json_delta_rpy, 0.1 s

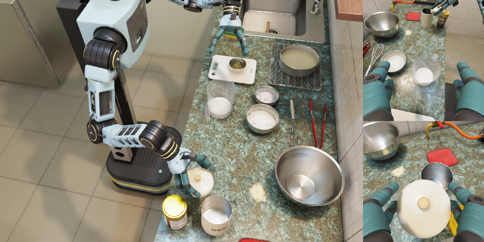R 456 -497 182, 69 -19 -70, -26 -96 0, 85, tips 19 -51 131, 19 51 131, -19 56 130, -19 -56 130. L 464 22 279, 9 -77 -64, -98 -17 6, 112, tips 19 66 131, 19 -66 131, -19 -66 131, -19 66 131. Camera 535 -928 1093, -17 57 -80, 97 23 -4

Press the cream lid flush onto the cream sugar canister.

{"right": {"middle": {"middle_x": 0.0, "middle_y": -3.1, "middle_z": -1.0}, "ring": {"ring_x": 0.0, "ring_y": 2.0, "ring_z": -1.0}}}
